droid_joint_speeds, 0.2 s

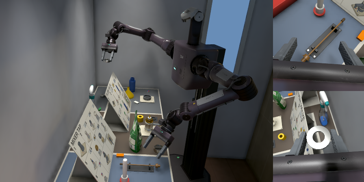R joints 120 71 -103 92 -64 37 -116, 556 -281 389, 33 63 -70, 89 -46 0, 50. L joints 23 96 -63 126 -11 -45 -66, 445 415 109, 66 27 -70, 37 -93 0, 90. Torso joints 759. Base. Camera 814 1282 860, -27 -87 -41, -96 28 4

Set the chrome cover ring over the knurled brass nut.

[0.01, 0.03, 0.32, 0.70, 0.10, -0.25, 0.72, 0.60, 0.00, 0.00, 0.00, 0.00, 0.00, 0.00, 0.00, 0.18, 0.000, 0.000, 0.000, 0.00]
